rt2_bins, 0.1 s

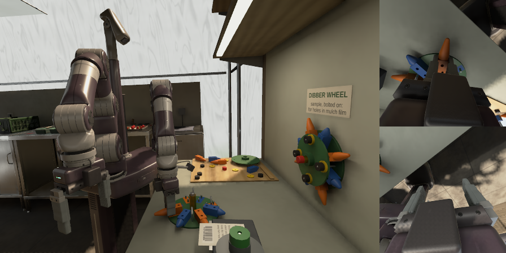R 229 -402 147, 1 0 -100, 0 -100 0, 94. L 302 -157 30, 0 0 -100, -71 71 0, 24. Base. Camera 634 -662 403, -43 89 -15, 90 43 -4

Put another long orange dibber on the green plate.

0 128 128 128 128 128 128 0 128 128 127 128 128 128 255 128 128 128
